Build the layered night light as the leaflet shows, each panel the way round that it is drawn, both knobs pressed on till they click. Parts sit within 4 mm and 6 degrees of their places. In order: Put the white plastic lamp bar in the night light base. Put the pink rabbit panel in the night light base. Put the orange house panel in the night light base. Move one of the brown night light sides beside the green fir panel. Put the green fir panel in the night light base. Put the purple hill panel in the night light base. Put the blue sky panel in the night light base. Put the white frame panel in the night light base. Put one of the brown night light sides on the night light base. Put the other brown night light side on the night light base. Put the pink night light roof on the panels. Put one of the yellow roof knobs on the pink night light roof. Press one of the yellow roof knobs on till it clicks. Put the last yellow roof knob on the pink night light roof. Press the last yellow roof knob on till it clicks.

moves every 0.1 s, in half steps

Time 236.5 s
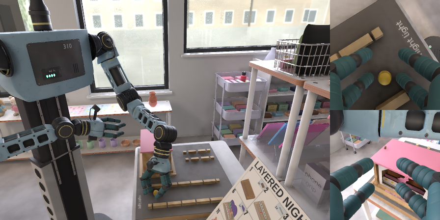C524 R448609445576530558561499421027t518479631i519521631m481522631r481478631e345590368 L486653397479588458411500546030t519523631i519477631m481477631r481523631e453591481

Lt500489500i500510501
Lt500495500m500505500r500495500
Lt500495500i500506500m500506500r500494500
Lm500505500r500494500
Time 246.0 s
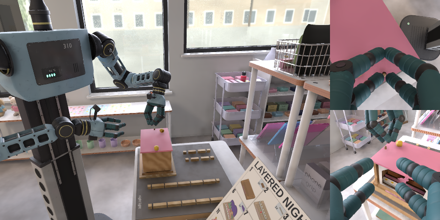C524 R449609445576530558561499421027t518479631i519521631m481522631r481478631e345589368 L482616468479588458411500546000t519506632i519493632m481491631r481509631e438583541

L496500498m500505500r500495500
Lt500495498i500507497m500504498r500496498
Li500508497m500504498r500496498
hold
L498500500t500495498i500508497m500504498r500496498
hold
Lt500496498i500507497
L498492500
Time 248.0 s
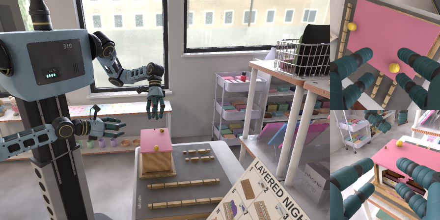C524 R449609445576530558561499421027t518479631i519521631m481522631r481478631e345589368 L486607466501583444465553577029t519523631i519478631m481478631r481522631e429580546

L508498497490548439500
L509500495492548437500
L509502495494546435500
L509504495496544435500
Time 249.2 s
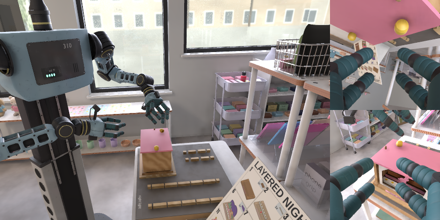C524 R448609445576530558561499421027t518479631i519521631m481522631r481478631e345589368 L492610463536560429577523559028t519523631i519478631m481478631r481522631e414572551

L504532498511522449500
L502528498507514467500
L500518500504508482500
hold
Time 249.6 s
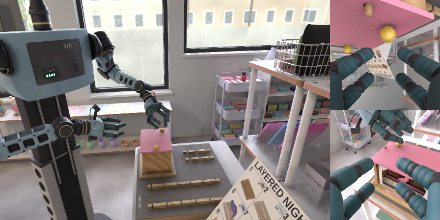C524 R448609445576530558561499421027t518479631i519521631m481522631r481478631e345589368 L493614463542555428586502552028t519523631i519478631m481478631r481522631e414570553

hold
hold
hold
L500508500500494500500
L500514502500490500500
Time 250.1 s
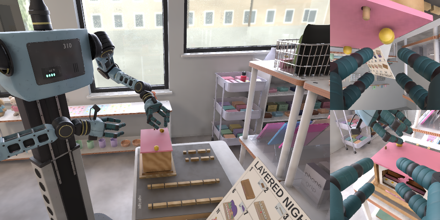C524 R449609445576530558561499421027t518479631i519521631m481522631r481478631e345589368 L494615463543554428586501551028t519523631i519478631m481478631r481522631e414570553

L500520502500490500500
L498520500
L498520500
L498518500
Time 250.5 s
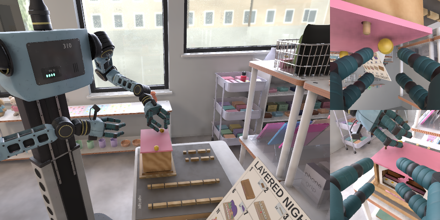C524 R448609445576530558561499421027t518479631i519521631m481522631r481478631e345589368 L494619463546554430583501555028t519523631i519478631m481478631r481522631e412572551

L498514500
hold
L500502500
hold
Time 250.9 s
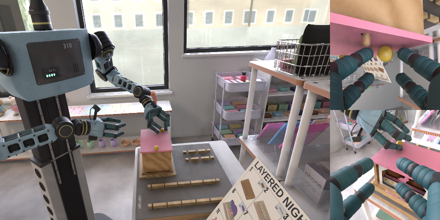C524 R449609445576530558561499421027t518479631i519521631m481522631r481478631e345589368 L494620463546554430583501555028t519523631i519478631m481478631r481522631e412573551

Lt500495500i500505500m500505500r500495500
Lt500490500m500510500r500490500
Lt500495500i500505500m500504500
Lt500495500i500505500m500504500r500496500
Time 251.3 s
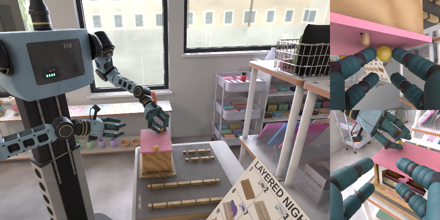C524 R448609445576530558561499421027t518479631i519521631m481522631r481478631e345589368 L494620464546554430583501555017t519516631i519482631m481484631r481515631e412573551

Lt500499500i500502500m500501500
Lt500495498i500506498m500506498r500496498
Lt500493497i500511495m500510496r500491496
Lt500492497i500513495m500512496r500489496
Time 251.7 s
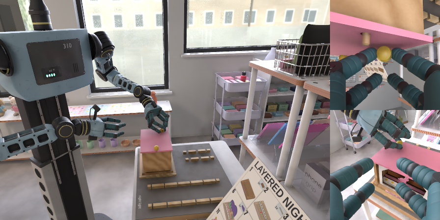C524 R448609445576530558561499421027t518479631i519521631m481522631r481478631e345589368 L494620464546554430583501555014t519514630i519484631m481491629r481509628e412573551

L498498500m500508497r500492497
L498492500t500492497i500513495m500505498
L498486500
L498480500e486504495
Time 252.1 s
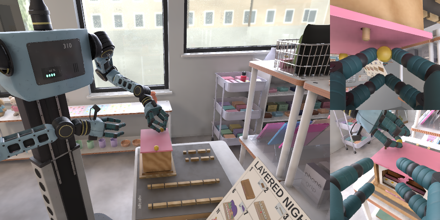C524 R449609445576530558561499421027t518479631i519521631m481522631r481478631e345589368 L494619464546554430583501555014t519514630i519484631m481494628r481507628e412572551

L498480500e486504495
Le490504495
L498492500
L498496500500498498500
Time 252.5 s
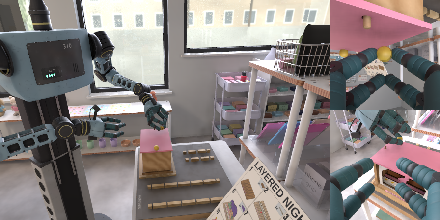C524 R448609445576530558561499421027t518479631i519521631m481522631r481478631e345589368 L494617464546554430583501555013t519514630i519484631m481494628r481507628e410573550

hold
hold
L498500500500500500500
L498494500500498504500
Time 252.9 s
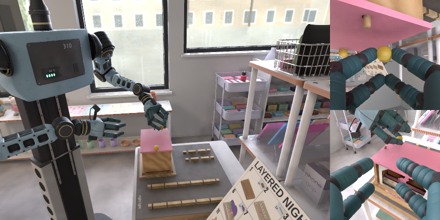C524 R448609445576530558561499421027t518479631i519521631m481522631r481478631e345589368 L494617464547554430583500556013t519514630i519484631m481494628r481507628e409573549

L498486502497496512500
L496478504492488523500
L493478505486480537500
L493480509481472548500
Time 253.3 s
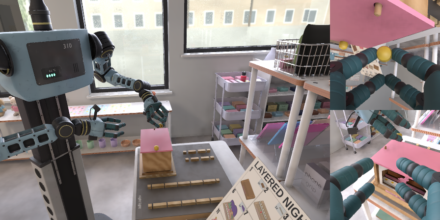C524 R449609445576530558561499421027t518479631i519521631m481522631r481478631e345589368 L493614464545557431579511560013t519514630i519484631m481494628r481507628e408574549

L491482509478466558500
L491486511478462562500
L491490511478460564500
L489494511480460566500
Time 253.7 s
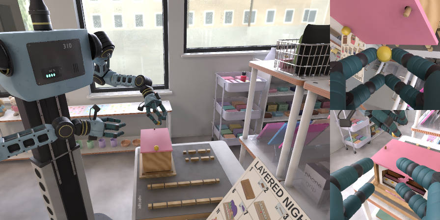C524 R448609445576530558561499421027t518479631i519521631m481522631r481478631e345589368 L492612466537563432552547572013t519514630i519484631m481494628r481507628e407577545

L489494511482458567500
L489496513484456567500
L491498513486454565500
L491500511486454565500
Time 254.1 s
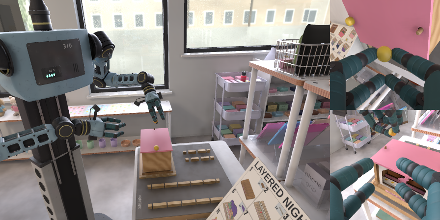C524 R448609445576530558561499421027t518479631i519521631m481522631r481478631e345589368 L490612469529569434511566574013t519514630i519484631m481494628r481507628e407580542

L491500511488452563500
L491502511490452563500
L489504513492450564500
L489504513494450564500
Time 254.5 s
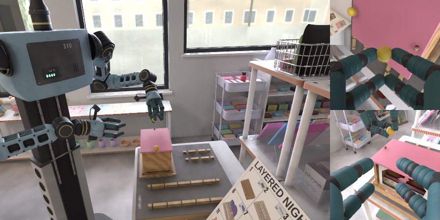C524 R448609445576530558561499421027t518479631i519521631m481522631r481478631e345589368 L489612470522574436472567568013t519514630i519484631m481494628r481507628e409583539

L489506513496448562500
L491506511496448560500e514522475
L489510511498446560500
L489512511500446560500
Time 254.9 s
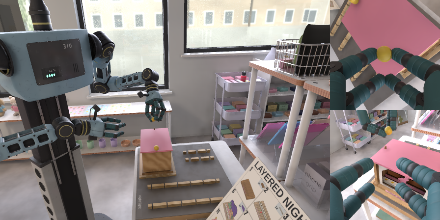C524 R449609445576530558561499421027t518479631i519521631m481522631r481478631e345589368 L487614473512579440428548549013t519514630i519484631m481494628r481507628e411586536

L489514511502444560500
L491518511504444559500
L491522511505444557500
L491528511505450551500
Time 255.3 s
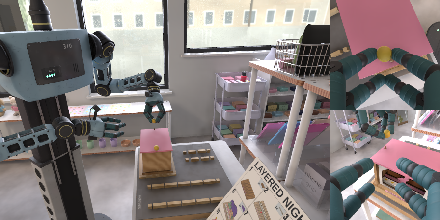C524 R449609445576530558561499421027t518479631i519521631m481522631r481478631e345589368 L485617475503583444404519522013t519514630i519484631m481494628r481507628e413589532

L491534509506460539500
L493530505506474525500
L496518502503486512500
hold
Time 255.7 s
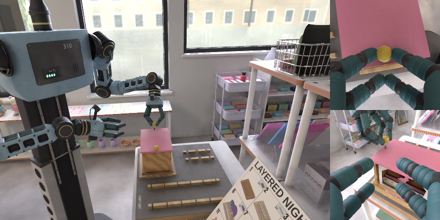C524 R449609445576530558561499421027t518479631i519521631m481522631r481478631e345589368 L484621476499584446400504508013t519514630i519484631m481494628r481507628e414591530

hold
hold
L498506500
L498510502500500498500
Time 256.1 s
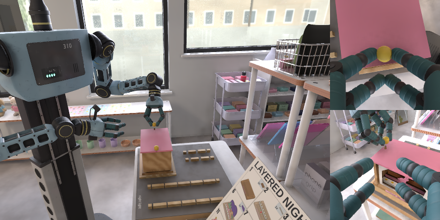C524 R449609445576530558561499421027t518479631i519521631m481522631r481478631e345589368 L484622476499584446400504508013t519514630i519484631m481494628r481507628e414591529

L498516502
L498516502500500496500
L498516500
L498516500
